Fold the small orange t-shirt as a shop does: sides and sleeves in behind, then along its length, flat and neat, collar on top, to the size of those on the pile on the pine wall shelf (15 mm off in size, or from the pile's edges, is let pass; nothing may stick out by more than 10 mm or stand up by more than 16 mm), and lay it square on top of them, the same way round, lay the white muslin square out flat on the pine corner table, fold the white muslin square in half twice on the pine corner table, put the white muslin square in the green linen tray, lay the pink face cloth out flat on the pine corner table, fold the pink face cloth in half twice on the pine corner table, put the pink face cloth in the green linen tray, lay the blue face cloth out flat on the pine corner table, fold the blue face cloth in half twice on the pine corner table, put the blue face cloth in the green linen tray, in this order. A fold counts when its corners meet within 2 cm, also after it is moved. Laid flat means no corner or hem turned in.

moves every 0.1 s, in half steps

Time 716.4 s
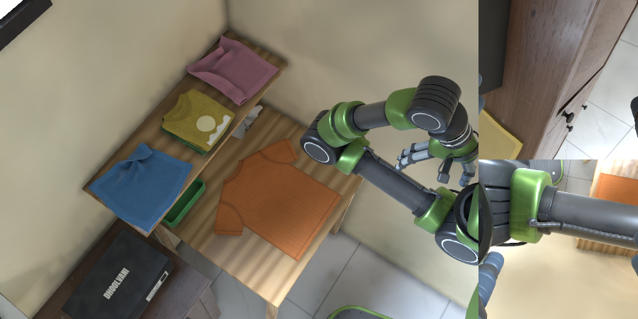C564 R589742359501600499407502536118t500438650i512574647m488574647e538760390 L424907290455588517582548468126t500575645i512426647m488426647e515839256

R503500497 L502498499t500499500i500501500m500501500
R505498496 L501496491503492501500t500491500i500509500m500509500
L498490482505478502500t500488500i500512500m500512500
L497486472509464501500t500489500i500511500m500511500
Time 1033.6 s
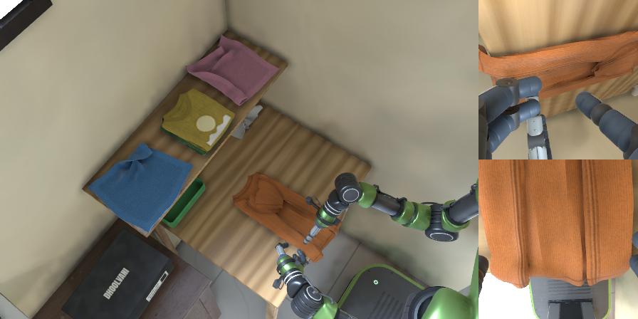C564 R547910387485599506558504581126t500427646i512572646m488572646e645886379 L523901362511573567424462553030t500524646i512477646m488477647e606885279

R496428531512502536500
R498430530512502536500
R498432530510504537500
R499434528508504535500
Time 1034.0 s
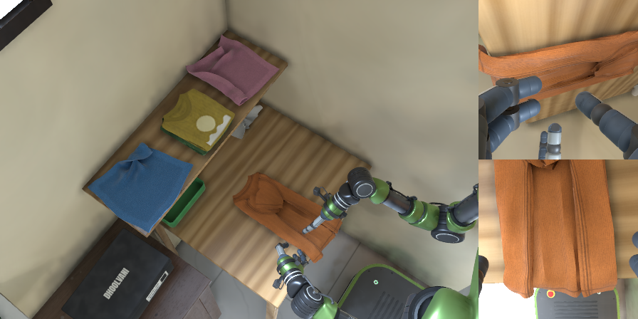C564 R545898393464592514558510581126t500427646i512572646m488572646e650886378 L523901362511573567424462553030t500524646i512477646m488477647e606885279

R499434528508504535500
R501436527507504533500
R501440527507504533500
R500456519504504524500
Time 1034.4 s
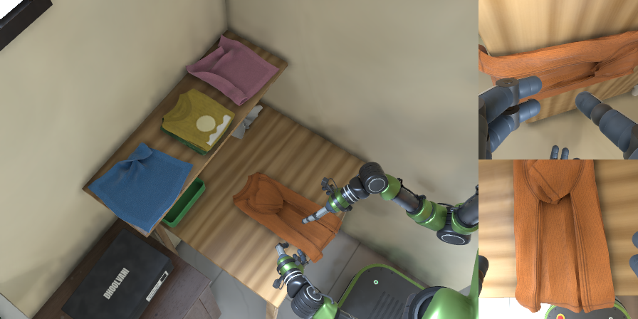C564 R545888397448584518557518580126t500427646i512572646m488572646e654887376 L523901362511573567424462553030t500524646i512477646m488477647e606885279

hold
R501488504
hold
hold
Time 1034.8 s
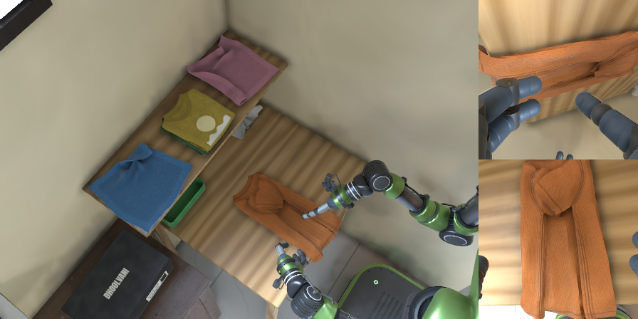C564 R544885399444580519557521580126t500427646i512572646m488572646e656886376 L523901362511573567424462553030t500524646i512477646m488477647e606885279

hold
B496500500
B483499500
B469498500
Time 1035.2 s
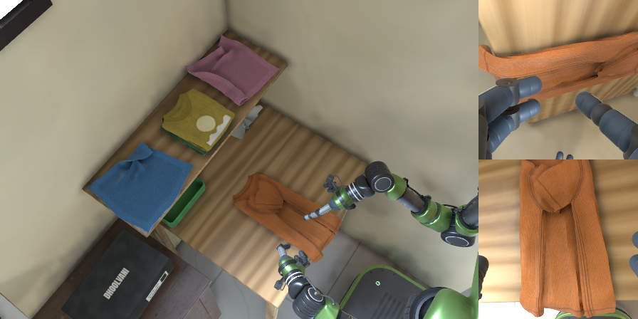C564 R546885398444581519557521580126t500427646i512572646m488572646e658886374 L524902361512573567424463554030t500524646i512477646m488477647e609885277

B461497500
B465497501
B479498501
R490506508500500500500
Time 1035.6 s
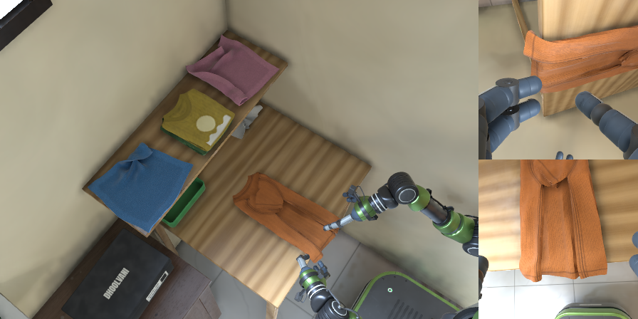C564 R561883388443580519556521580126t500427646i512572646m488572646e670886367 L539900351510573568425461553030t500524646i512477646m488477647e621884270

hold
R486508509
hold
hold
